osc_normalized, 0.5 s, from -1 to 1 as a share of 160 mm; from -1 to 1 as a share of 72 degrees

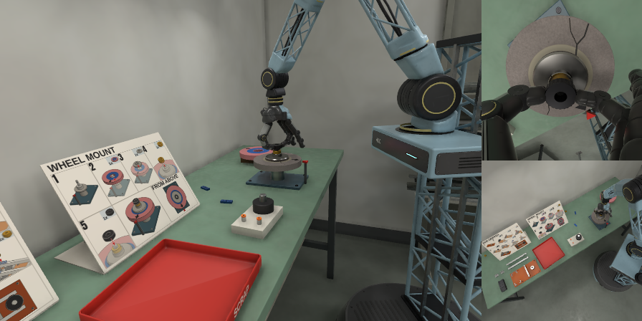R 500 -257 148, -1 0 -100, -89 -46 1, 36, tips 0 -32 159, 30 104 172, 0 27 159, -30 104 172. Camera 636 944 439, 2 -96 -27, -100 0 -6

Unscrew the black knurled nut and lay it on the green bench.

[0.010, -0.010, 0.001, 0.008, -0.002, 0.732, 0.73, 0.000, 0.000, 0.000, 0.000, -0.031, 0.011, 0.000, 0.009, 0.001, 0.000, -0.019, 0.010]
